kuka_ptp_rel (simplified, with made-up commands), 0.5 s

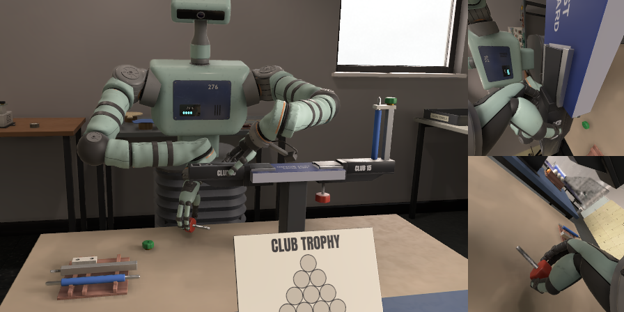R joints 62 31 -77 115 150 143 -114, 415 -72 52, 1 1 -100, 84 -54 0, 32, tips 13 16 104, 18 60 105, 3 60 105. L joints 84 36 -65 66 -83 113 -5, 495 19 220, 0 -66 -75, 100 -1 0, 34, tips 12 -13 105, 17 -59 105, 3 -59 105. Torso joints 219. Base. Camera 1562 -181 498, -96 19 -22, 19 98 2

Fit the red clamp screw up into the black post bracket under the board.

R: PTP_REL {A1 2.30, A2 0.68, A3 0.12, A4 1.67, A5 0.86, A6 2.47, A7 -0.80}
R: GRIP(16.8)
L: GRIP(19.2)
